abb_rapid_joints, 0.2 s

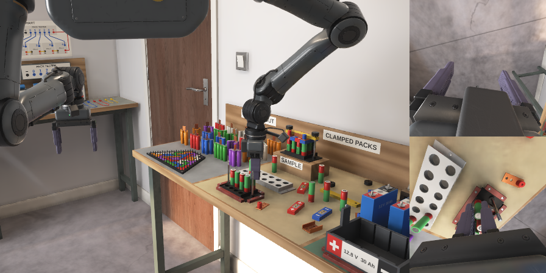R joints 5 71 -60 112 -43 -36 38, 206 -363 69, 0 0 -100, -93 36 0, 17. L joints -27 7 -13 130 0 -102 15, 261 186 184, 0 0 -100, 0 -100 0, 94. Torso joints 722. Base. Camera -907 2 523, 95 -17 -27, -18 -98 -2
T_ROB_R: MoveAbsJ [4.7,70.6,-59.9,111.7,-42.6,-36.5,38.2], vmax, fine, tool0;
T_ROB_R: g_MoveTo 16.9;
T_ROB_L: MoveAbsJ [-27.1,7.0,-13.4,129.6,0.0,-101.7,15.1], vmax, fine, tool0;
T_ROB_L: g_MoveTo 94.0;
Set_torso [721.7];
Set_base [0.0,0.0,0.0];

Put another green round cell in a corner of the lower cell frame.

T_ROB_R: MoveAbsJ [4.5,70.1,-60.1,110.9,-41.9,-36.4,37.5], vmax, fine, tool0;
T_ROB_R: g_MoveTo 8.9;
T_ROB_L: MoveAbsJ [-27.2,7.0,-13.4,129.7,0.0,-101.7,15.1], vmax, fine, tool0;
